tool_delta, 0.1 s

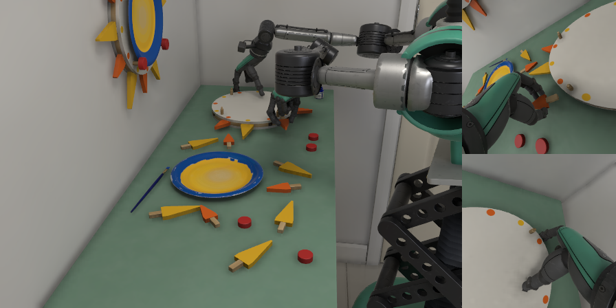R 47 568 1553, 14 98 -13, -70 19 68, 96, tips 16 -12 123, 24 106 124, 7 106 125, -10 40 66, -21 39 60. L 141 556 1284, 2 100 1, 98 -2 20, 24, tips 15 -27 124, 24 -67 125, 7 -67 125, -10 -43 56, -22 -41 51. Base. Camera 603, -1 46 89, 100 3 0

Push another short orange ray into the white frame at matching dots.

R500500501500500500500t500500501i500500500m500500500r500500499l500500500 L499495502501499479485t502488497i499507498m500505498r500500500l500499500 B500500500
